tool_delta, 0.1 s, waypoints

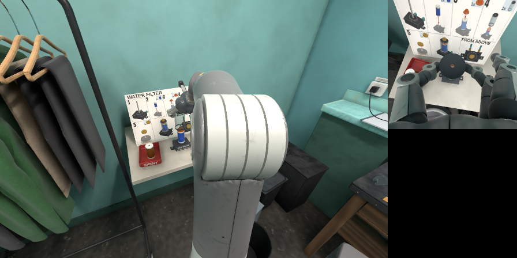R -70 379 721, -36 71 61, 86 0 50, 50, tips 0 -38 176, 30 95 176, 0 35 178, -30 97 176. Base. Head -41 33. Camera 601, 0 55 83, 100 0 0

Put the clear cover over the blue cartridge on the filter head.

R456500545498500501486t500509498i500500500m500485497r500500500 B500500500 E501500
